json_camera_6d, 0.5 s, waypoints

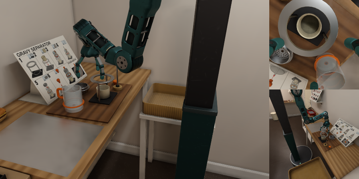R -210 -84 1129, -1 90 43, -22 42 -88, 123, tips 0 -69 153, 60 35 153, -61 35 153. Base. Camera 589, 1 -90 -44
{"arm": {"position": [-0.210, -0.084, 1.129], "rotation": [0.976, 0.100, -0.192, -0.216, 0.419, -0.882], "gripper": 0.123, "thumb": [0.000, -0.069, 0.153], "index": [0.060, 0.035, 0.153], "middle": [-0.061, 0.035, 0.153]}, "base": [0.000, 0.000, 0.000]}

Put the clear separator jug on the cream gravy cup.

{"arm": {"position": [-0.284, -0.044, 1.071], "rotation": [0.998, -0.017, 0.057, 0.059, 0.437, -0.897], "gripper": 0.103, "thumb": [0.000, -0.065, 0.153], "index": [0.048, 0.027, 0.153], "middle": [-0.046, 0.027, 0.153]}, "base": [0.000, 0.000, 0.001]}
